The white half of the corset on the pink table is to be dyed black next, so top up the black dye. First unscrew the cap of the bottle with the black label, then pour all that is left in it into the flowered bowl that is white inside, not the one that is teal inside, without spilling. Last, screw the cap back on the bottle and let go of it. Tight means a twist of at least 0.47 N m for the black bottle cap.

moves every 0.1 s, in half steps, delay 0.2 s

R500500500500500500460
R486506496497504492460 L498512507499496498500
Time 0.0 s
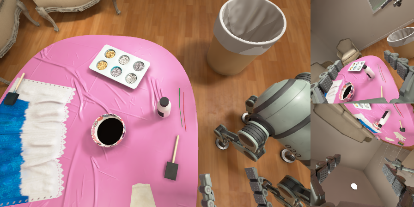C570 R602576356406513467535534413116e718627354 L537594244489507599593537508116e626612186

R466516489493508479460 L494528519500492494500
R452522483492510471500 L488548532499486490500
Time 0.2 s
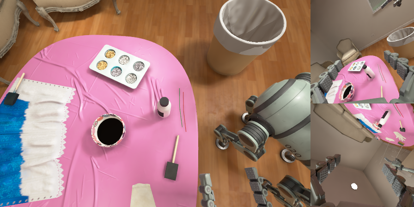C570 R602577356406513467535533413116e718627354 L537594244489507599593537508116e626612186

R448524480491512467500 L484562539498482488500
R447526481491516467460e418492539 L486568543497480486500
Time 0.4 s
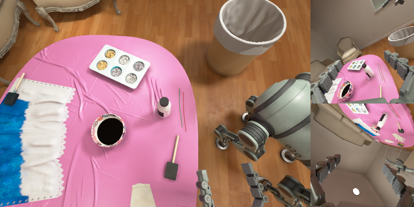C570 R597579354407521470535527410115e715626357 L536598247485508599593534512116e627613187

R447526481491518467460e409492530 L484570546497480484500
R447524481491518469470e405488525 L482572546497480484500
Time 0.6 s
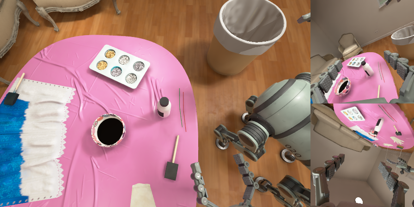C570 R592581352409531474533520408093e708624363 L534605251478509597594530518116e630615190

R447524483491518469500e403484519 L482572545495478485500
R447526481491518469500 L482572545495478485500
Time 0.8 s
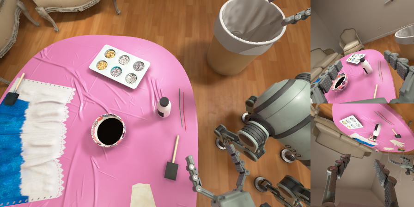C570 R586584350412541479529513405064e698624366 L532613257472511595594524525116e633617194

R448526480492518471500 L482572545497478484500
R448526480492520471500 L482574545497478484500
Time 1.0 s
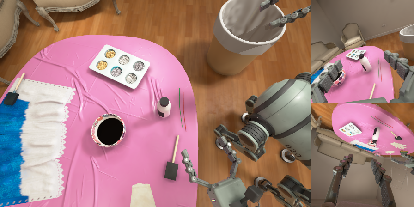C570 R580587348416551483523506403056e688622368 L530621262465515592593519532116e636619198

R447524481492522471500 L480572545495480485500
R447522481494522472500e411466502 L479572543495480485500
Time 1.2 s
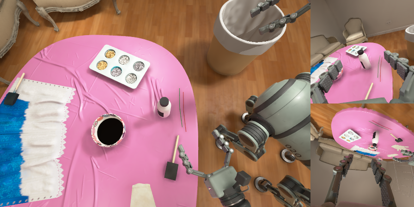C570 R572591345422562489514500401056e672618369 L528631268457518588590513541116e639622203

R448524480495524474500e425450516 L479572543497478484500
R449524482495524474500e431438522 L479572541497478484500
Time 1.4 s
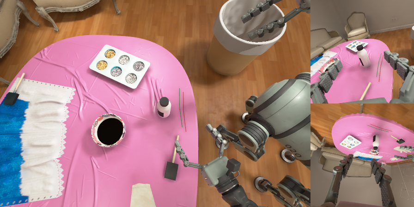C570 R568593344427568492508497400056e667617368 L526637272453522586588510546116e639623205

R449524482495524474500e433432520 L476570540497480484500
R449524482498526475500e433430513 L477564536498484488500
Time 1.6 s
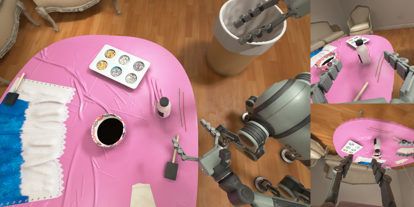C570 R562596341434575498498495400056e658612370 L524645277447525581584505553116e639625209

R451522481498524477500e434428506 L481550530497492492500
R466516487498518484500e454448501 L490532519
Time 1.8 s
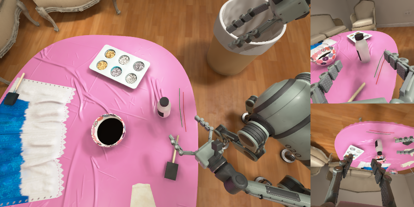C570 R555599339444583504485495401056e646600373 L520654282442529576580501560116e638629216

R485506495e481478500 L496514506497498499500
hold
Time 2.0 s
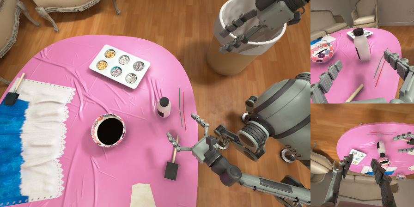C570 R551601338449586508479496402056e643596373 L519657284442530576579500561116e637629217

R502498499498498501500 L500498500500500500500
hold
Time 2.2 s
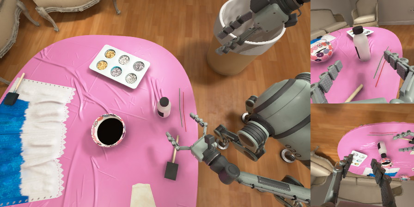C570 R550601337451587508476496403056e640593373 L519659285441531575579500562116e637630218

R500500500 L500500500500500500485
R498500501490518501500e503490509 L488506515
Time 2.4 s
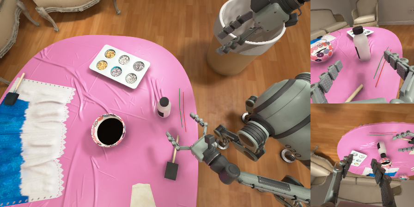C570 R550601337451587508477496403056e640593373 L519658285442531575579500561116e637630218

R498500501476544504500e504472524 L472516535500500500469
R500502500462566507500e504468524 L459522553
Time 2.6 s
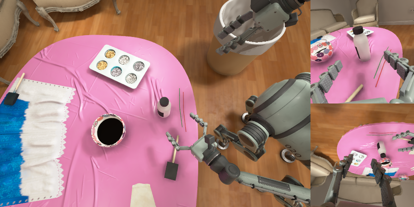C570 R550601337451587508475494403056e640593373 L518659285441531575579500561116e637630218

R502500499452582508500e504488511 L457524558500500500462
R502500499448588508500e501498502 L457522558
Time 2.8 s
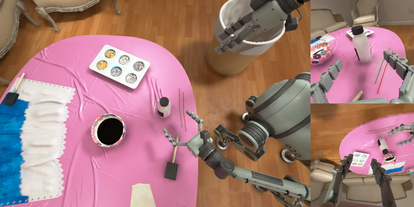C570 R550601337450586508456483412056e641590375 L515661290442531575579500561111e633632221

R500500500448590508500e499502498 L458524555500500500479
R498500501451584507500e497496499 L465520546
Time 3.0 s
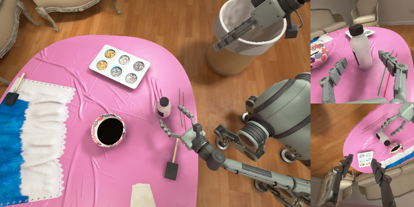C570 R551601337450586508427463442056e641589377 L508664298442531575579500561079e625636227

R500500500458574506500e498494501 L473516533
R500500500472550504500 L484510521
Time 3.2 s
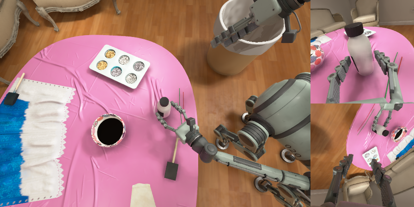C570 R550601337450586508417455468056e641589377 L505666302442530576579500561072e622637229

R500500500488520502500
R500500500
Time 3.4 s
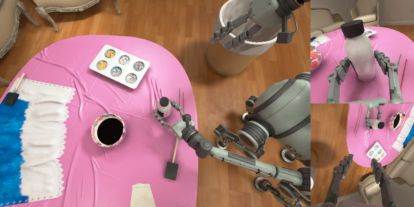C570 R550601337450587508413451497056e641588377 L502667306442530575579500561072e619638232

R500500500500500500500 L502500499499500498473
R500500500
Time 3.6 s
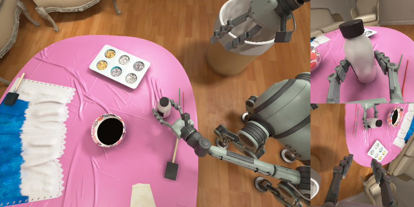C570 R550601337450587508413450502056e641589376 L502667306442530575579500561072e618638233

hold
hold
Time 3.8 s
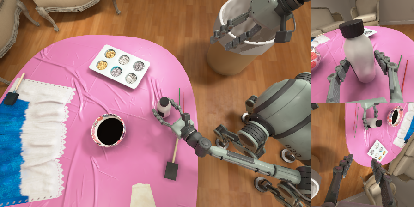C570 R550601337450587508413450502056e641589376 L502668306442531575579500561072e618638233

hold
hold
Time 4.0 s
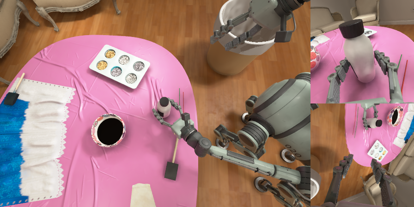C570 R550601337450587508413450502056e641589376 L502668306442531575579500561069e618638233

hold
hold
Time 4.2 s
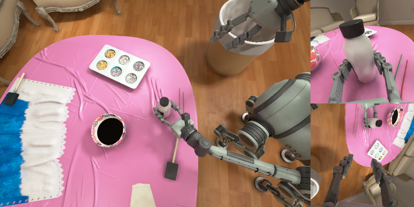C570 R550601337450587508413450502056e641589376 L502668306442531575579500561058e618638233

hold
hold
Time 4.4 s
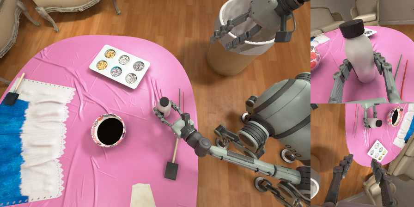C570 R550601337450587508413450502056e641589376 L502668306442531575579500561056e618638233

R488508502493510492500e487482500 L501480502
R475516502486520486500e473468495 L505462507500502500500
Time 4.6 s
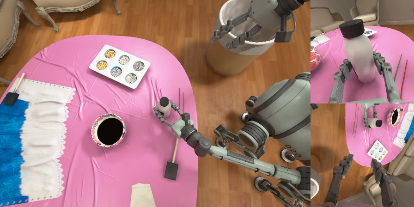C570 R550601337450587508413450502056e641589376 L502667306442531575579500561055e618638233

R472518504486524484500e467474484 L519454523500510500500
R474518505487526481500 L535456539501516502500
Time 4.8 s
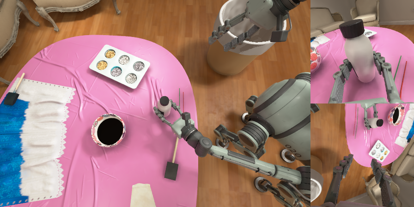C570 R548602338454589507412454508056e640588376 L502665306442531575579500561055e618638233

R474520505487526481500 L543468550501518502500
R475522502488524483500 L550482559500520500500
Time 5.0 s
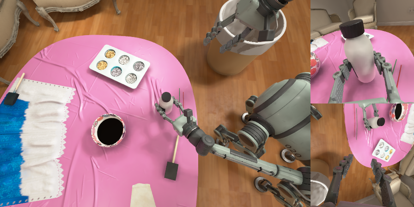C570 R545605338463593506410463522056e634584373 L506659311447531579583500556057e619638232

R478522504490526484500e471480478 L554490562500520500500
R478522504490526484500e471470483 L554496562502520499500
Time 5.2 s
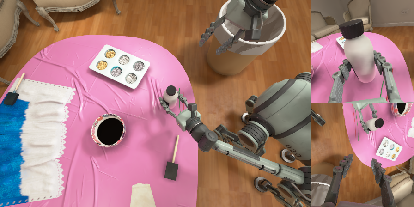C570 R543607338469595505410469530056e632583371 L510657315451531581586500551058e619638232

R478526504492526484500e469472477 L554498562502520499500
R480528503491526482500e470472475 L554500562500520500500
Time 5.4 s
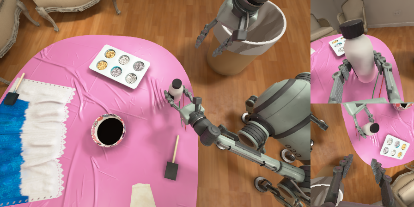C570 R539610339477597503412478542056e627580367 L518656324459531586590500543058e619638233

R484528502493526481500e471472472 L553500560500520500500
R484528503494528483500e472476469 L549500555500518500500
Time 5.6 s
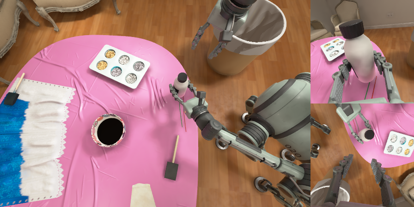C570 R538612339483598503414484549056e626578366 L522656329464531588592500538058e619638234

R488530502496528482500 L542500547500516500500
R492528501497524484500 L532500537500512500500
